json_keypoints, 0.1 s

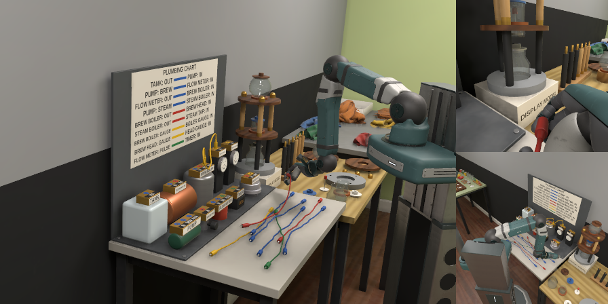R 273 -476 59, 61 -29 -74, -32 -94 10, 12, tips 17 28 107, 17 66 108, 6 43 74. Base. Camera 1060 1523 777, -25 -93 -27, -97 24 6
{"arm": {"points": [199.3, -441.0, 147.3, 277.8, -460.9, 57.4, 267.4, -491.1, 60.7], "thumb": [17.4, 27.7, 106.8], "index": [17.3, 66.2, 107.6], "middle": [6.1, 43.5, 74.1]}, "base": [0.0, 0.0, 0.000]}

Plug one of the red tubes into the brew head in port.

{"arm": {"points": [203.4, -454.3, 154.6, 268.6, -466.5, 53.3, 261.0, -497.3, 57.2], "thumb": [16.8, 28.0, 107.4], "index": [17.2, 66.1, 107.5], "middle": [6.3, 43.7, 74.3]}}
